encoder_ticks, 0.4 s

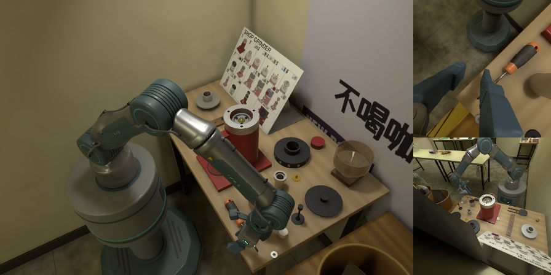R joints 49 44 88 -3 71 5, 358 -401 54, -30 27 -92, 78 62 -7, 34. Torso joints 62. Base. Camera 206 -814 980, 15 67 -73, 94 -32 -10
2611,2544,3055,2015,2859,2102,34,62,0,0,2048

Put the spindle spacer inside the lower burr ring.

2704,2622,2945,2260,2928,2479,29,62,0,0,2048
